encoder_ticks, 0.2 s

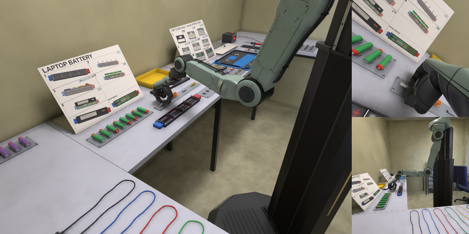R joints 57 10 87 5 -61 -7, 421 -462 774, 0 0 -100, 64 -77 0, 0, tips 22 44 129, 25 66 132, 8 52 89, -13 49 79. Torso joints 673. Base. Camera 509 555 1334, -13 -84 -54, -99 16 -2
2696,2167,3043,2100,1352,1964,0,22,44,129,25,66,132,8,52,89,-13,49,79,673,0,0,2048

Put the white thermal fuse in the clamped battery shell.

2696,2167,3043,2100,1352,1964,0,23,45,128,25,64,130,8,52,88,-13,49,79,673,0,0,2048
